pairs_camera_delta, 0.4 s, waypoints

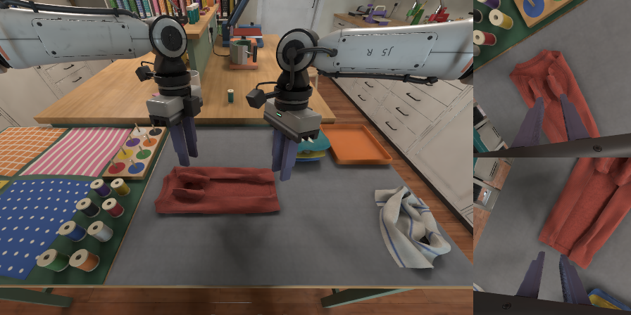R 111 34 441, 3 82 57, -36 -52 78, 28. L -125 -2 461, 0 81 59, 34 -56 76, 31. Base. Head 0 46. Camera 1258, 0 -70 -72

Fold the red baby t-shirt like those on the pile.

R: position x=+4 y=+19 z=-11 rotation rx=+7.1 ry=-13.6 rz=-12.6 grip=+5 | L: position x=+52 y=-11 z=+14 rotation rx=+1.5 ry=+15.2 rz=+11.8 | head pan=+0.0 tilt=+0.1
